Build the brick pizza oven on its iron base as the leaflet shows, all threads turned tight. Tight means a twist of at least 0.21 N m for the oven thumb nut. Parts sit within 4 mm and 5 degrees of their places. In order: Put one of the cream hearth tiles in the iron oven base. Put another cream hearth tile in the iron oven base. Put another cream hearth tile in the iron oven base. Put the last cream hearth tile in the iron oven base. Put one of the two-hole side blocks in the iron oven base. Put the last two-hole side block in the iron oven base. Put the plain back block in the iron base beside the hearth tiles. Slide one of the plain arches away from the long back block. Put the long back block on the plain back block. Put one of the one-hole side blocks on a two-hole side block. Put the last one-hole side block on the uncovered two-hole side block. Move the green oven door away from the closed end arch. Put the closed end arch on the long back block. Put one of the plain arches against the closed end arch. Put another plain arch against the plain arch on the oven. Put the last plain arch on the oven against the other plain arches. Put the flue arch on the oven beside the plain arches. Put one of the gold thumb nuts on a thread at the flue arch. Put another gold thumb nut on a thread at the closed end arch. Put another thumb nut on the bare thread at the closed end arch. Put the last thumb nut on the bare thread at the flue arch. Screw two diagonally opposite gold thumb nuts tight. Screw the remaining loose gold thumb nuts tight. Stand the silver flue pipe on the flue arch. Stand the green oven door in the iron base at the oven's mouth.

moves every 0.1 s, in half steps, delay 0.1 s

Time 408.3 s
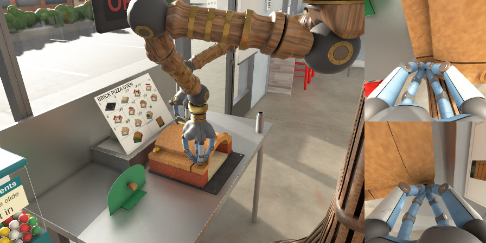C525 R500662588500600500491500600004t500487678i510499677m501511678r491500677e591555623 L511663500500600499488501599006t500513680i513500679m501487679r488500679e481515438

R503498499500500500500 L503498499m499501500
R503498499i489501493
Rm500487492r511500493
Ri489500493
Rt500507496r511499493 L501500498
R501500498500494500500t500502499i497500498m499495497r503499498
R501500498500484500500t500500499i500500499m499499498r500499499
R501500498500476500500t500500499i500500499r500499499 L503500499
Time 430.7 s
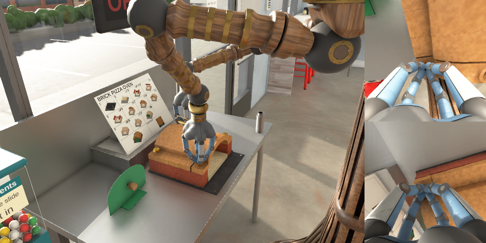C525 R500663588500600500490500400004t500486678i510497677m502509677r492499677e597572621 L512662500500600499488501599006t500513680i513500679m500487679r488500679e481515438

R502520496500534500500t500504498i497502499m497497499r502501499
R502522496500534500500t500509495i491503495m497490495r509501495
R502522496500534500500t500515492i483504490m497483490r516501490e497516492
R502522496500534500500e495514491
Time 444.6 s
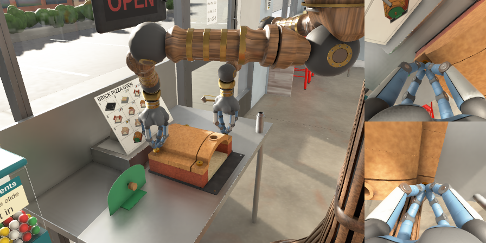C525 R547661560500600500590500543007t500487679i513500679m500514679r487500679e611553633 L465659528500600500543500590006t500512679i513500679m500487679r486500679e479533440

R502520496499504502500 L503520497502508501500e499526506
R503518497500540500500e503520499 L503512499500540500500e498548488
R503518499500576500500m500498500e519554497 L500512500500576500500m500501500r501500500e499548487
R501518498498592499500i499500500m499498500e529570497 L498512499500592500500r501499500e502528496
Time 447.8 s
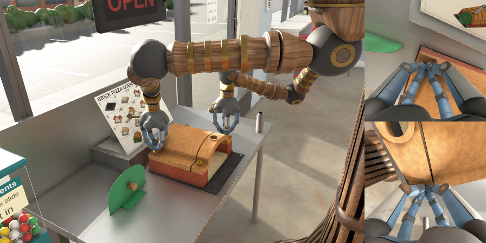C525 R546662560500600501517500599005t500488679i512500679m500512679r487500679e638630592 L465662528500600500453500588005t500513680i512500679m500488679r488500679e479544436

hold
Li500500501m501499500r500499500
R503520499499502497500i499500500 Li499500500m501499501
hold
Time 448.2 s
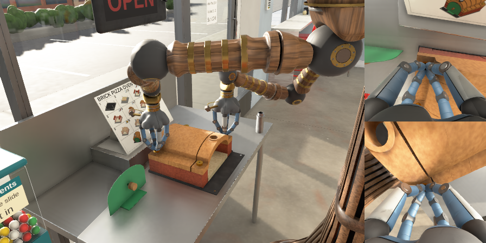C525 R547662560500600500524500597005t500487679i513499679m500512679r488500679e638630592 L465662528500600500460500592005t500513679i512500679m499488679r487500679e479543437

Ri500501500 Lm502499501
Rm497497499 L503510499
L503502499
R503516497m497498499 L503494499500492500500
R503506497e499490513 L501494498501456498500i499500500r501500500e500498500
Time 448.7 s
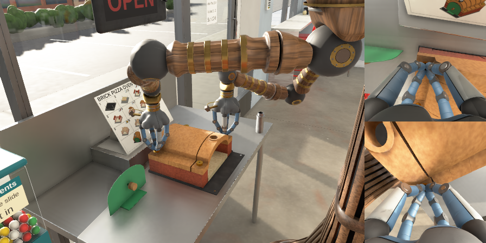C525 R547662560500600500524500597005t500487679i513500679m500512679r488500679e638630592 L465662528500600500459500591005t500513680i513500679m500488679r487500679e479543436

R503496497500498500500e495480526 L501494498500422500500m500500499
R503494499500468500500t500501499e493466543 L503496499500408500500i499500500
R503494499500432500500t500501500m500499500 L504496500502406501500
R504496500500414500500t500501500m501500500r501500500e490442563 L503498499500406500500m500501500e500504504
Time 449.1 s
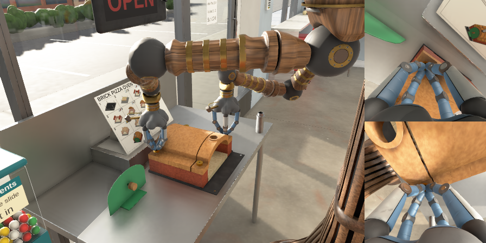C525 R546661560500600501506499600005t500487679i513500679m499512679r487500679e637626598 L464661528500600500416500554007t500513679i513500679m500487679r487500679e479542436

R503498499497408501500t500501500 L503500497500406500500
R500498500498408499500e486438557 L503500499500406500500e501504507
R500500500498410499500 L501500498500406500500
R503500499498410499500e481438549 L500500500500406500500e501502509
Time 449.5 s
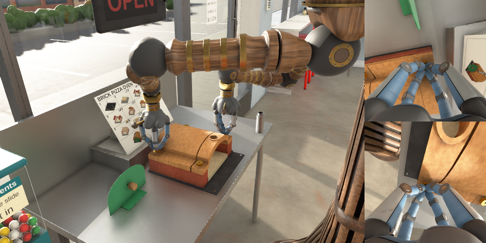C525 R547661560500600501440500580006t500487680i513500679m500513679r487500680e634613611 L465661528500600500401500484007t500513679i513500679m500487679r487500679e478542436

R503500499500408500500 L503500499500406500500
R503498499499408502500 L503498499500408500500e501500507
R501498498498408499500 L501498498500408500500
R501498498498410499500 L501498498500406500500e501506509
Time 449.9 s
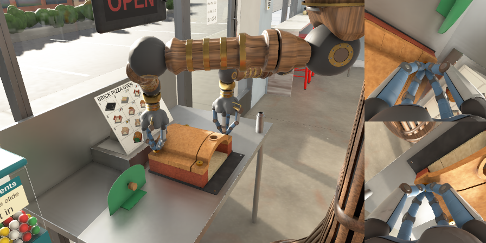C525 R547661560500600500401500513006t500487680i513500679m500513679r487500680e629596623 L465661528500600500443500418006t500513679i513500679m500487679r487500679e479541436

R501500498500410500500e477444529 L503502499500406500500e501504507
R503500499500408500500 L503500499500406500500e501502507
R502498501498408499500 L501498498500406500500e501500507
R503500499498410499500 L502500496500406500500
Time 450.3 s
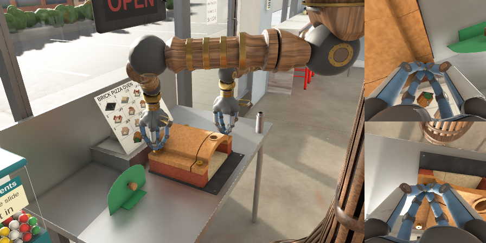C525 R547661560500600500416500446006t500487680i513500679m500513679r487500680e624583629 L465661528500600500513500401006t500513679i513500679m500487679r487500679e479540437

R501498498500410500500 L501498498500406500500e501504503
R501498498500408500500 L503500499502406501500e501498507
R501498498500408500500 L503500499502406501500
R503500499500408500500 L502498496501408498500e501502509
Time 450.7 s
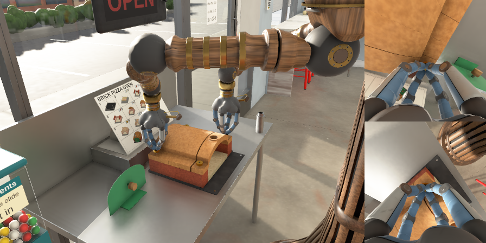C525 R547661560500600500471500404006t500487680i513500679m500513679r487500680e619571632 L465661528499600500575501434006t500513679i513500679m500487679r487500679e479539437

R503500499500410500500 L502500496501408498500
R503498499500410500500e475446507 L500498500500406500500e499500508
R501498498498408499500 L503498499500406500500
R501498498500408500500 L503498499500406500500e501500507
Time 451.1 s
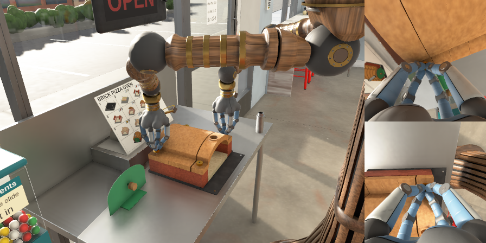C525 R547661560500600500540500408006t500487680i513500679m500513679r487500680e614559633 L465661528500600500600500500006t500513679i513500679m500487679r487500679e479538438

R501498498500408500500 L503500497500406500500
R503498499500410500500 L501498498500406500500e501500509
R503498499500410500500 L501498498502406501500
R503500499500408500500 L501498498502406501500e501496507
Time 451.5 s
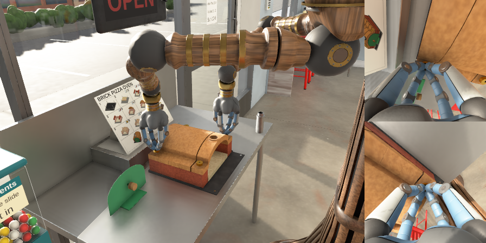C525 R547661560500600501590500456006t500487680i513500679m500513679r487500680e609550632 L465661528500600500574500567006t500513679i513500679m500487679r487500679e479537438

R501502498498420499500 L503502499500418500500
R501510498498456499500 L503510499500456500500
R501516498499500502500e496506498 L503516499500500500500e500530504
R502514501502548501500e510530502 L503514499500548500500e498544490
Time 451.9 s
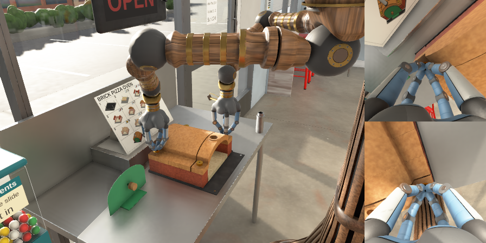C525 R547662559500600500600500492006t500487680i513500679m500513679r488500679e606546632 L465662528500600500545500589006t500513679i513500679m500487679r487500679e479537439

R501514503500582500500t500501499i499500500e521554502 L503514499500582500500e499542493
R501514503500594500500r499501500e524558504 L503514499500594500500e503526499
R501514503500596500500 L503514499498596499500r501499500e502516501
R502514501500598500500i499500500 L503514499498596499500e502516501
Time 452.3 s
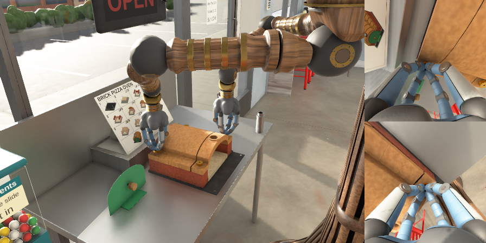C525 R547662559500600500578500438006t500487680i513500679m500512679r488500679e610552633 L465662528499600501587500549006t500513679i512500679m500487679r487501679e479541437

R502514501501598498500i499500500 L501514498500596500500m501501500e500520504
R502514501501598498500r500501500 L502514496500598500500e500516504
R502514501500598500500 L503514499500598500500e501514503
R502514501500596500500i499501500 L503514499500596500500e501516503
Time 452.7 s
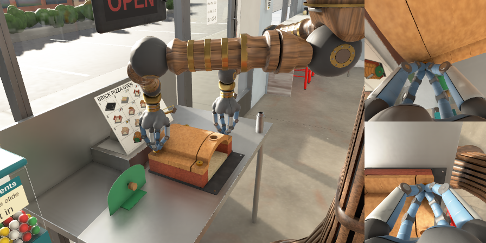C525 R547662560500600499508499400006t500486679i512500679m500512679r487500679e617566632 L464662528499600500595501470006t500513680i512500679m500488679r487501679e479542437

R502514501501596498500 L503514499498596499500r501498500e501518507
R502514501501598498500r501501500 L503514499498596499500e501516507
R502514501501598498500 L503514499501596498500e501516503
R502514501503596499500 L503514499501596498500r502498500e501516503
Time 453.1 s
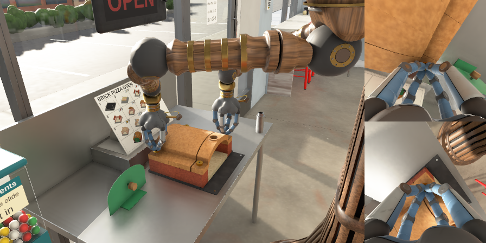C525 R546662560500600499440499420006t500486679i512500679m500512679r487500679e622578630 L464662528500600500552500414005t500513680i512500679m500488679r487501679e479542437

R503514499503596499500 L503516499500598500500r502497500e501518503
R504514500500598500500i500501500 L503516497500598500500e501512503
R504514502500598500500 L503516499500596500500e501512507
R503514499501596498500r502500500 L504516500500596500500i499500499e501516507
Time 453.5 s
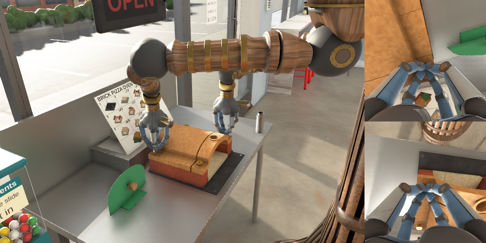C525 R547662560499600500402499480006t500487679i512500679m500513679r487500679e628592625 L464662528500600501482501402005t500513680i513500679m500488679r488501679e479543436

R503514499499596497500i500501500 L504516500500596500500e501516507
R503514499498598499500 L503516497500596500500r501496499e501516503
R503514499500598500500 L505516498500598500500e501516503
R503514497501596498500 L505514498499598502500m499500500e501518509
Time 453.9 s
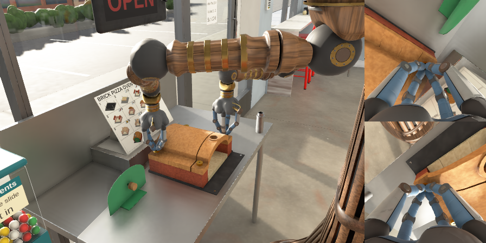C525 R547662560499600500409499542006t500487679i513500679m501512679r488500679e632602619 L464662528500600501427501431005t500513680i513500679m500488679r488501679e479543436

R501514498499596497500 L503514497497596501500i498499500m500499500e502512505
R501514498498598499500 L501514498498596499500e502510505
R501514498500598500500 L503514499500596500500i498499500r500496500e501510507
R501514498500596500500 L503514499500598500500e501516503
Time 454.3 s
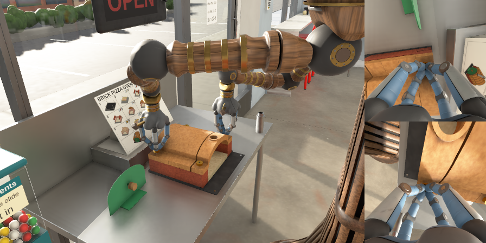C525 R547662560500600500468500595006t500487679i513500679m501512679r488500679e636619605 L464662528500600500400500506006t500513679i513500679m500487679r488500679e479543437

R501514498500596500500r500500499 L503514499500598500500e501516503
R501514498500598500500i499502500e510554430 L503514497500596500500e501512503
R501514498500598500500m499499500e507532457 L505514498500596500500e501512503
R501514498500598500500r501500500e502512486 L505514498500596500500r501497500e501514503
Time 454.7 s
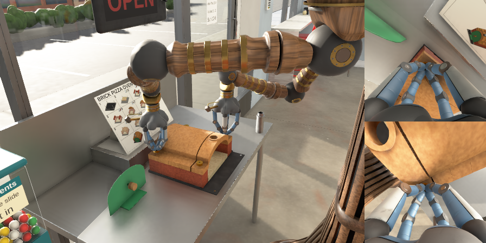C525 R547662560500600500531500595006t500487679i512500679m500512679r487500679e638628594 L464662528500600500423500564006t500513679i512500679m500487679r488500679e479544436

R501514498500582500500r501500500e502504496 L503514497500582500500e501512503
R501514498500544500500e503502497 L503514497500546500500e501512503
Lm501501500e501512503
R501514498498504499500 Lr501498500
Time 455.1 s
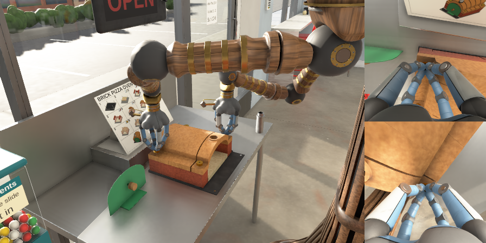C525 R547662560500600501570500572006t500486679i512500679m500512679r487500679e638630593 L464662528499600500460500592006t500513679i512499679m500487679r488499679e479544436

Lm501502501
R501510498 Li498501500
R501500498e497490516
R501492498500486500500i500502500e493472536 L503512499r500499500
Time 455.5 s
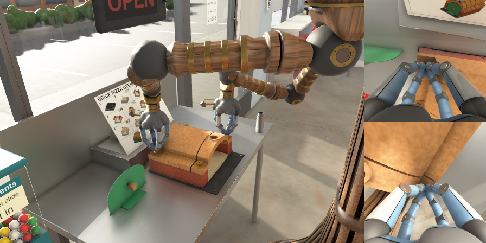C525 R547662560500600500570500571006t500487679i512500679m500513679r487500679e638630593 L464662528499600500460500592005t500513679i512500679m500488679r488500679e479544436

R502492501500446500500i500500499m500499500e492456555 L503502499m501500500
R502496501500414500500i500499500e489444565 L503496499501486498500i499500500r500499500
R502498501498408499500m500499499 L503496499502450501500i500500499r501500499
R503496499498412499500e487440555 L503496497502420501500m500500499e501500503
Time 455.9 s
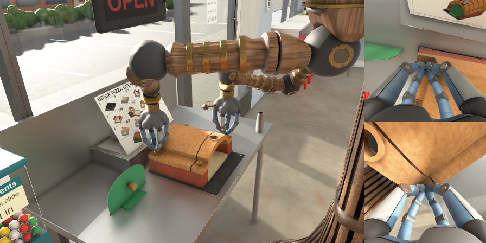C525 R546661560500600501531499595006t500487679i513500679m500513680r487500679e636621604 L464662528500600500451500587006t500513680i512500680m500487680r487500679e479544436

R503498497497414501500 L503498497500408500500
R503498499497414501500e486440548 L503498497500406500500r501500500e501502509
R502498501500412500500 L503500499500406500500
R502500501500412500500 L501500498500406500500e501506509
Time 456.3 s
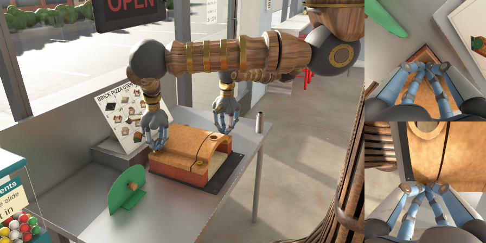C525 R547661560500600500465500594006t500487679i513500679m500513679r487500679e633608615 L465661528500600500406500535006t500513680i513500679m500487679r487500679e479543436

R501500498498414499500 L501500498500406500500
R501498498498414499500e480442531 L503498499500406500500e501502507
R503498499500414500500 L503498499500406500500
R503500499500414500500 L501500498500406500500e501502507
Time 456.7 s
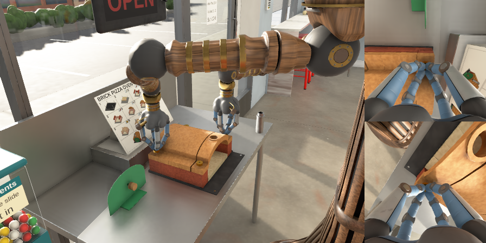C525 R547661560500600501410500544006t500487679i513500679m500513679r487500679e628592625 L465661528500600500410500456006t500513680i513500679m500487679r487500679e479542436

R501500498498412499500 L502500496500406500500
R500498500498412499500e475444522 L501498498500406500500e503502508
R503500499500414500500 L503500499500406500500
R503498499500414500500 L503498499500406500500e501500507
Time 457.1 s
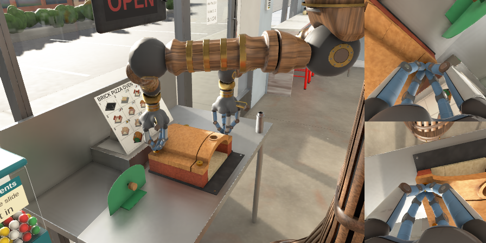C525 R547661560500600500402500478006t500487679i513500679m500513679r487500679e623580630 L465661528500600500463500407006t500513680i513500679m500487679r487500679e479542436

R503498499500412500500 L503498499500406500500
R501498498500412500500 L501498498502408501500e500502504
R501500498500414500500e475452509 L501500498502408501500
R501498498498414499500 L501498498500406500500
